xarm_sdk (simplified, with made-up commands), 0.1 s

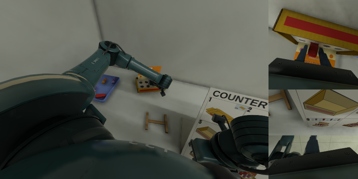R 269 -68 91, -1 0 -100, 54 -84 0, 0. L 577 304 58, 57 60 -56, -74 67 -3, 39. Base. Head 42 44. Camera 91 55 462, 54 48 -69, 67 -74 0
right.set_servo_cartesian([269.0, -68.1, 91.0, -180.0, 0.3, 32.5])
right.set_gripper_position(0)
left.set_servo_cartesian([577.0, 304.0, 58.3, -176.8, 55.8, -129.2])
left.set_gripper_position(300)
base.move(0.0, 0.0, 0.0)
head.move(41.9, 43.6)

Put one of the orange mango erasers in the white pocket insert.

right.set_servo_cartesian([268.9, -68.0, 91.0, -180.0, 0.3, 32.5])
right.set_gripper_position(2)
left.set_servo_cartesian([570.3, 296.6, 71.4, -176.8, 55.8, -129.2])
base.move(0.0, 0.1, 0.0)
head.move(41.8, 43.6)
